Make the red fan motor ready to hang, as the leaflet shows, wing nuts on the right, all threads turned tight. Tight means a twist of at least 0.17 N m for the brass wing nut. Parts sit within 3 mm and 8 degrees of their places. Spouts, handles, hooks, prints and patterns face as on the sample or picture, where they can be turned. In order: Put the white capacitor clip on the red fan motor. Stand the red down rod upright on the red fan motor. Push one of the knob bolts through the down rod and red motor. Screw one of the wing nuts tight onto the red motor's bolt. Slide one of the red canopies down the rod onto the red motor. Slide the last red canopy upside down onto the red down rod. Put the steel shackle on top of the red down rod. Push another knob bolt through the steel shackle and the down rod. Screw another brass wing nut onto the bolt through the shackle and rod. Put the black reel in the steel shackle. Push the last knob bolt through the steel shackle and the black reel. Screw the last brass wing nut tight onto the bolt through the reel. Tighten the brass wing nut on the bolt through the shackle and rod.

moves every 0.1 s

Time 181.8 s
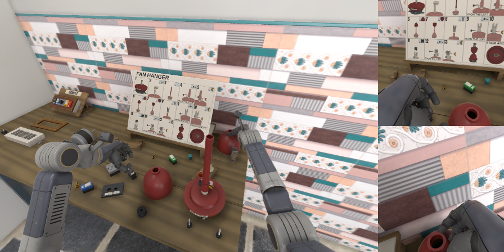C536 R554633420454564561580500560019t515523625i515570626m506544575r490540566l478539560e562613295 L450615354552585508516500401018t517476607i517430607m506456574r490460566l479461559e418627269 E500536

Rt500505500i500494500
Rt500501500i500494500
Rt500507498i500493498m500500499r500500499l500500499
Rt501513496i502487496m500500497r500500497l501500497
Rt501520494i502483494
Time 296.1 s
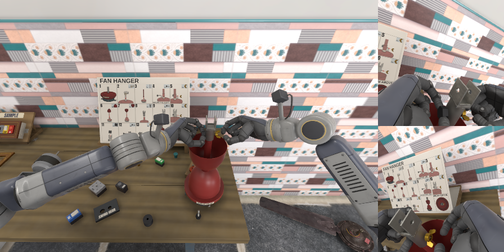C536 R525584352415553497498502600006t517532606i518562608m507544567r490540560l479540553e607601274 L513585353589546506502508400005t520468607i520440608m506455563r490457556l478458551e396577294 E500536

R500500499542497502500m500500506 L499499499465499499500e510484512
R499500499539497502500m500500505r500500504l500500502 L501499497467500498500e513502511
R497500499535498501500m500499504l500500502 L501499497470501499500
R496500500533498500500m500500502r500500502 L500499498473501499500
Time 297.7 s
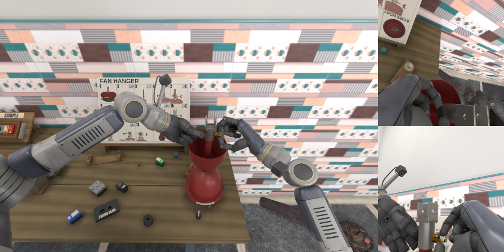C536 R521583354413536534494424564002t517534607i519559608m507544574r490540566l478539559e586628259 L513584351589537473501439421005t520468607i520440608m506455563r490457556l478458551e404572301 E500536

R496499498498501499500t500502500i500499500 L500500499502500500500t501489495i501513492
R498500498488501499500t501501498i500496498r500501499 L501500499510500500500
R498500498477501500500t501501498m500500498r500501498l501500498 L501500499519500500500i501512493e491502493
R498500498471502500500t502502498i501495498m500500497r500500497e522480518 L501499499524500501500
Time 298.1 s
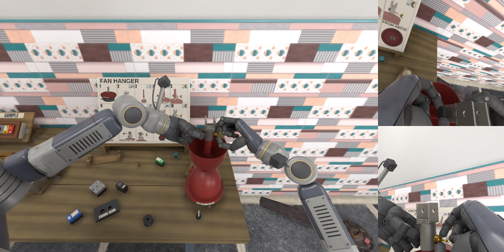C536 R520584354414542528494436577001t516534606i518557607m507544573r490540565l478539559e592624261 L513584351589540478501451413005t519468607i519440608m506455563r490457556l478458551e402573300 E500536

R498500498466502499500r500500497l501500498 L500499499529500501500t501490495
R499500498460503499500t502504499m500500498r500500497l500500498 L500500500534500501500
R499500498456503499500i501495498m500500498 L501500500537500501500
R500500498454503498500t502506498i501494498m500500497r500501498l500501498e517450540 L501499499538500500500
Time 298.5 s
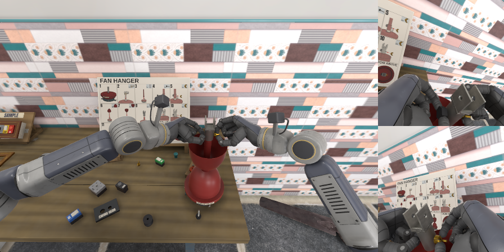C536 R520584353415551508497481598001t517534606i519557608m507544570r490540562l479540556e601609274 L513584353588547497501491400005t520468606i518441608m506455563r490457556l478458551e398579295 E500536

R499500498453503498500 L501498499539500500500
R499499498453504498500t502507497i501493497m500500498r500501498l500501498 L500499499539500501500
R499499498453504499500e493458533 L500499499540500501500
R499499498454503499500t502508496i501492495m500501498r500501498l500500498 L500498499540499500500
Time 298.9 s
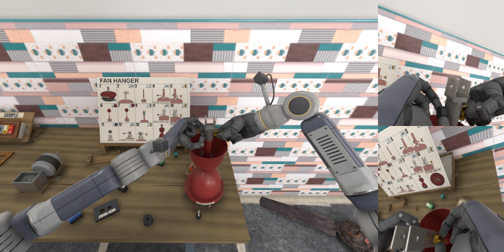C536 R520584351415544472503558582001t517535606i519557608m507544567r490541560l478541554e602589289 L513584354588539525500554416005t520468606i518441608m506455563r490457556l478458551e402604284 E500536

R499499498466502499500t502509496i501491495m500500497r500501497 L501499499529499500500
R499499499485501500500t502508496i501492495l500501498 L501500499513500500500
Rt502508497m500500497r499501498
Rt502507497r499501498
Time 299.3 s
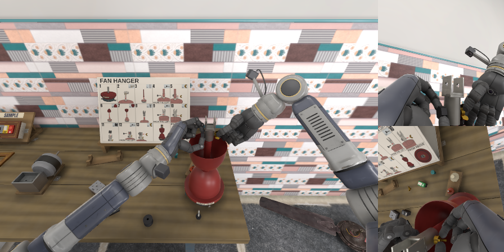C536 R520583350414534462505580560001t517535606i518557608m507544564r490542557l478542552e598584295 L513583354588531535501575433005t520468606i518441608m506455563r490457556l478458551e408616277 E500536

Ri501493496l500500499
R499500499t501503499i501497498r501500500 Lt499487494i503514491
R500500499t500499500i500501500m500500501l500500501 Li503515491
R505500499516499500500t500498500i500502500l500500501 L500499499487500500500i503515490
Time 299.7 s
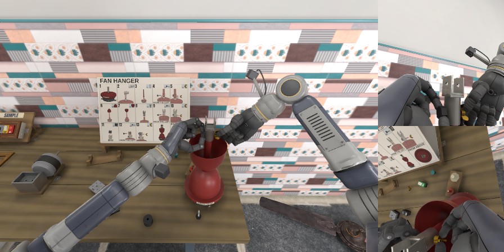C536 R520583350414534462505580560001t516534606i519557608m507544563r490543557l478542551e599584295 L513583354588531535501574433005t520468606i519441608m506455563r490457556l478458551e408616277 E500536

R512500500539497500500t500497500i499503500e519525471 L500499499467500500500t500486493
R514500499551496501500t500497500i499505500m500499502r499499502l500499501e518538461 L500500498457500500500
R509499498551496501500t501499500m500499505r499500503e507546460 L500501497457500500500
R504499499548497501500m500499507r499500504l501498503e496549462 L499501499460500500500
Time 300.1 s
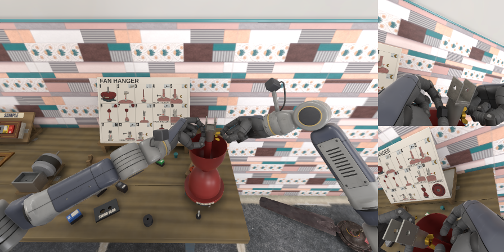C536 R525584352415552487500524597006t517531606i518562608m507543566r490542558l478541553e604599280 L513584353589544513501527404005t519467606i520441608m506455563r490457556l478458551e398590291 E500536

R501499500546497501500m500500506r500500504l501499503e486550463 L498500500462499499500e498444519
R500500499545497501500m499500505r500500503e480547463 L499499499462499499500e507471515
R499500499541497501500l500500502 L500499498465500499500
R498499499536497501500r500500502e473532474 L501499497469501499500
